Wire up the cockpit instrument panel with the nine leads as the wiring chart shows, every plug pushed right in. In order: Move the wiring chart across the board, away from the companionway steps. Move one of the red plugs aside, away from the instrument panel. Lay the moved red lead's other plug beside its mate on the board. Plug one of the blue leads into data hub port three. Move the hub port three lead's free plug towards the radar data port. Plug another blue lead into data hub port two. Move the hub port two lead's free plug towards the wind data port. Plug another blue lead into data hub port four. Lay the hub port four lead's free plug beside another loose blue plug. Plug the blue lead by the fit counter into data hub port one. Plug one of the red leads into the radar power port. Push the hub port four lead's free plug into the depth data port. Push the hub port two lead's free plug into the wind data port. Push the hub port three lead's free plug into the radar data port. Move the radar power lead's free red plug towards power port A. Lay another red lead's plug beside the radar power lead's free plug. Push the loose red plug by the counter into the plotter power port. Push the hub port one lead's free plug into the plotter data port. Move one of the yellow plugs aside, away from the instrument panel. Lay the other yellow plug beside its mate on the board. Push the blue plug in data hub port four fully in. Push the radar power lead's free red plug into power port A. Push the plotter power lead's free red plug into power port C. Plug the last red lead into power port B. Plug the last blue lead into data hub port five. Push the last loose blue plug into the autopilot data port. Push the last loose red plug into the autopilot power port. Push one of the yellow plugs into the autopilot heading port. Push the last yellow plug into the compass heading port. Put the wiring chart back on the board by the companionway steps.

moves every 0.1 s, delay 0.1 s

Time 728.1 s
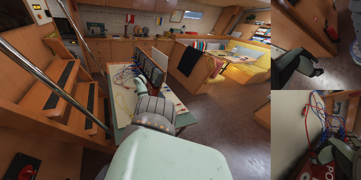C542 R530627408559577526460500592003t513528605i513551606m505537562e532624313 L452719155500600500588500453013t513479605i513443605m505463562e504613128 E428540

Rt501511496i502487495m500500497
hold
Rm500500497
hold
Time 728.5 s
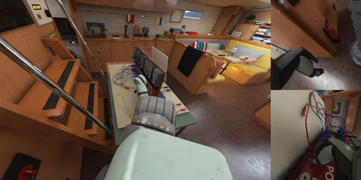C542 R530627408559577526460500592002t513528604i513549605m505537560e532624313 L451719155500600500588500453013t513479605i513443605m505463562e504613128 E428540

Rm500500497
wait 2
Rt502520492i503480491m500500498
R500497500t504532483i506469482m500500498
R502497500t505536479i507465477m500500498
R503498500t505536479i506465476m500500498
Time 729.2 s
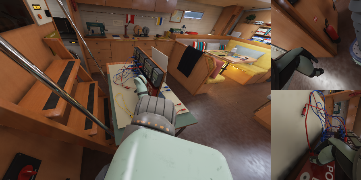C542 R530626408559577526460500592001t513529604i516548606m505537555e532624313 L451719155500600500588500453013t513479605i513443605m505463562e504613128 E428540

R505499500
R506499500m500501498
R508500501
R509500501
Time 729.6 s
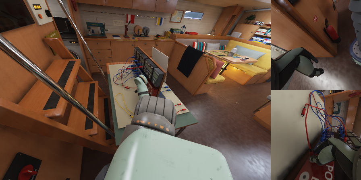C542 R532626408559577526460500592000t514531604i514548605m505537553e533624313 L452719155500600500588500453013t513478605i513443605m505463562e505613128 E428540

hold
hold
R508500501
hold
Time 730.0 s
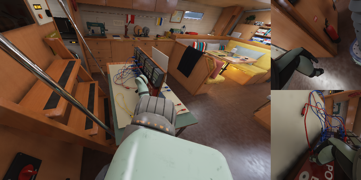C542 R532626408558577526460499592000t515531604i514548605m505538553e534623313 L452719155500600500588500453013t513479605i513443605m505463562e505613128 E428540

R506500501
R504500501
hold
hold
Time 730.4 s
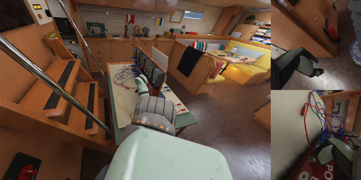C542 R532626408559577526460499592000t516531604i514548605m505538553e534623314 L452719155500600500588500453013t513479605i513443605m505463562e505613128 E428540

R503500500
R502499500
R502499500
R501499500
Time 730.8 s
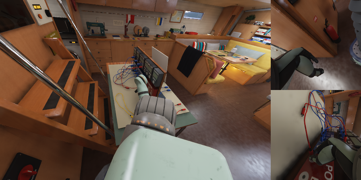C542 R531626408559577526460500592000t516531604i513548605m505538553e533623314 L452719155500600500588500453013t513479605i513443605m505463562e505613128 E428540

R501499500t501534480
Rt502526485i506473482
Rt501521488i505476486m500500501
Rt498501501i500499500m500499509
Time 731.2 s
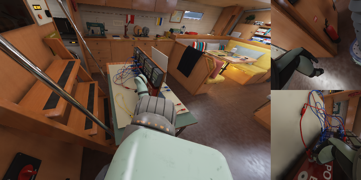C542 R531625408559577526460499592000t515537602i514543603m505538552e532623314 L452719156500600500589500453013t513478605i513443605m505463562e504613129 E428540

Rm500499508
Rt498499501i500499500m500499508
Rt499504499i501495499m500500502
Rt499499501i500500501m500500502
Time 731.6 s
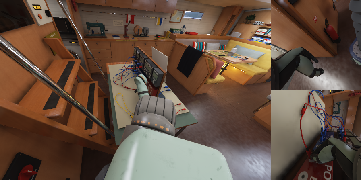C542 R531626408559577526460499592000t514536603i514545605m505537561e532623314 L452719156500600500588500453013t513479605i513443605m505463562e504613128 E428540

R500500500t499501501i500497500
R500499500t499494501i499503500
Rt499487500i499512499
Ri499515499
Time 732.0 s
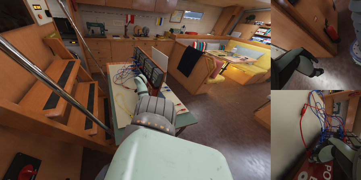C542 R531625408559577526460500592000t513534604i514545606m505537562e532624314 L452719156500600500588500453013t513479605i513443605m505463562e504613128 E428540

R500499500i499514499
Rt500497500i499504500
Ri500499500
Ri500497501
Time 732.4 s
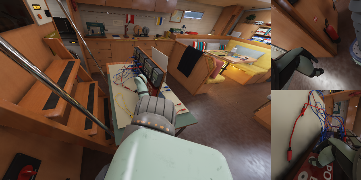C542 R531626408559577526460500592013t512523604i513559604m505537562e532623314 L451719155500600500588500453013t513479605i513443605m505463562e504613128 E428540

hold
hold
Ri500499500
R498498499i500499500
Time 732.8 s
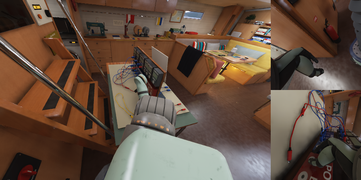C542 R531625408559577526460500592011t513523604i513557605m505537562e532623314 L451719155500600500588500453013t513479605i513443605m505463562e504613128 E428540

R491496498500505498500
R485495497501509497500
R489496497501507497500
R495497498
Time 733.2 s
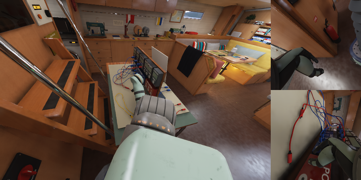C542 R527625407562575522467500594011t513523604i513556605m505537562e527624315 L451719155500600500588500453013t513478605i513443605m505463562e504613128 E428540

hold
hold
R501499500
hold
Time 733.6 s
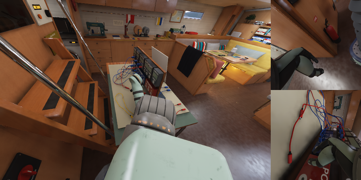C542 R526624407564574521469500595011t513523604i513556605m505537562e525624315 L451719155500600500588500453013t513479605i513443605m505463562e504613128 E428540

hold
R496501498
R493504497500502500500
R493508495502506500500
R495512494503510500500
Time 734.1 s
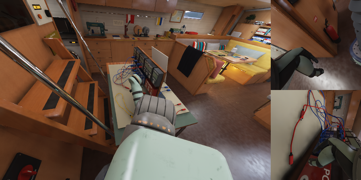C542 R525625406564574520470500595011t513523604i513556605m505537562e524624314 L451719155500600500588500453013t513479605i513443605m505463562e504613128 E428540

R499513494503514501500
R502514493504516501500
R503514493504517500500
R503513494504516500500
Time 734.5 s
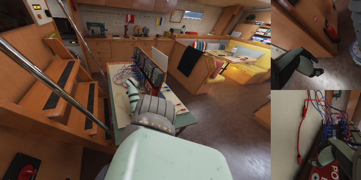C542 R525631404566574512486496599011t513523604i513556605m505537562e519626311 L452719155500600500588500453013t513479605i513443605m505463562e504613128 E428540

R503510495504513500500
R502507496502509500500
R501503498501505500500
hold
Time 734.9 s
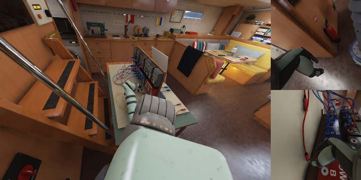C542 R526637401567574501509490599011t513523604i513556605m505537562e514626310 L452719155500600500588500453013t513479605i513443605m505463562e504613128 E428540

hold
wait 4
R501499500
hold
hold
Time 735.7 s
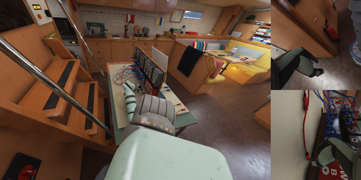C542 R526637401567574500511490599011t513523604i513556605m505537562e513626310 L452719155500600500588500453013t513478605i513443605m505463562e504613128 E428540

hold
R502502500500499500500
R503506500500498500500
R505509501500498500500e512501498
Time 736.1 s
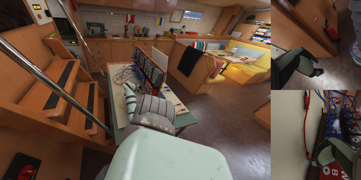C542 R527638401567574501510490599011t513523604i513556605m505537562e514626309 L452719155500600500588500453013t513479605i513443605m505463562e504613128 E428540

R507510502500498500500
R508508503
R508506502
R506504501
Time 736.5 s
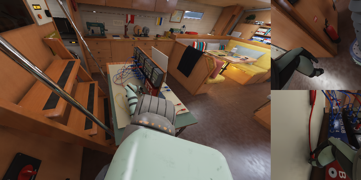C542 R529642402567574502508490599011t513523604i513556605m505537562e518627309 L452719155500600500588500453013t513479605i513443605m505463562e504613128 E428540

R504503501
R504503501
Rt502500501
Rt502504501i500495500
Rt502504500
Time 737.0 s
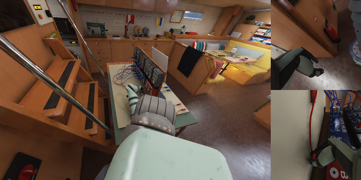C542 R531643403567574502508490599011t511523604i513556605m505537562e520627310 L452720156500600500588500453013t513479605i513443605m505463562e505613129 E428540

Rt502506500i500494500
Rt503507500i501494500
R502502501t503506500i501494500
Rt503507500
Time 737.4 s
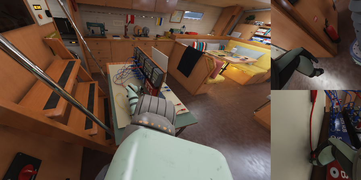C542 R531643403567574502508490599005t510526605i513550606m505537562e520627310 L452719156500600500589500453013t513479605i513443605m505463562e505613129 E428540

Rt503506498i500496498
Rt504510497i501492497m500500498
Rt504514495i502488495m500500497
Ri502489496
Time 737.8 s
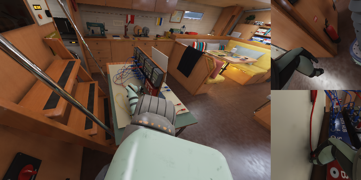C542 R531643403567574502508490599003t509527605i513548606m505537562e520627310 L452719156500600500589500453013t513479605i513443605m505463562e505613129 E428540

Ri502489496m500500497
hold
Rm500500497
hold
